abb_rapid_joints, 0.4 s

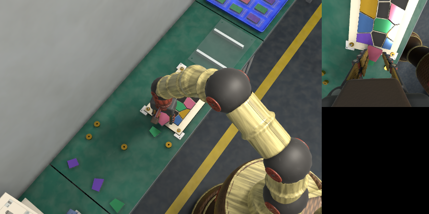R joints 22 17 39 94 2 30 64, 510 -192 66, 0 1 -100, -100 -4 0, 47. Torso joints 252. Base. Camera 261 308 1520, 18 -34 -92, -92 -40 -3
MoveAbsJ [22.3,17.2,39.4,94.1,1.6,29.5,64.0], vmax, fine, tool0;
g_MoveTo 47.1;
Set_torso [252.3];
Set_base [0.0,0.0,0.0];

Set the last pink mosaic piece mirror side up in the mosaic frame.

MoveAbsJ [27.5,18.7,39.8,93.1,0.9,28.5,49.8], vmax, fine, tool0;
g_MoveTo 43.5;
Set_base [-0.1,0.0,0.0];
